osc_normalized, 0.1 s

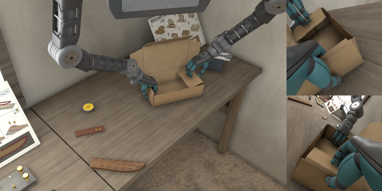R 209 -291 83, -2 22 -97, -10 97 22, 34, tips 16 24 124, 21 71 125, 4 75 125, -12 75 121. L 175 -36 16, 1 0 -100, -10 100 0, 5, tips 16 -36 123, 20 -55 123, 4 -56 123, -12 -56 122. Base. Camera -913 240 966, 74 -17 -65, -21 -98 1

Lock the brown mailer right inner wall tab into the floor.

[-0.003, 0.003, -0.008, 0.024, 0.001, -0.001, 0.31, 0.000, -0.008, 0.003, 0.000, 0.000, 0.000, 0.000, 0.000, 0.000, 0.000, 0.000, 0.000, 0.000, 0.000, 0.000, 0.000, 0.000, 0.000, 1.00, 0.000, 0.000, 0.000, 0.000, 0.000, 0.000, 0.000, 0.000, 0.000, 0.000, 0.000, 0.000, 0.000, 0.000, 0.000]
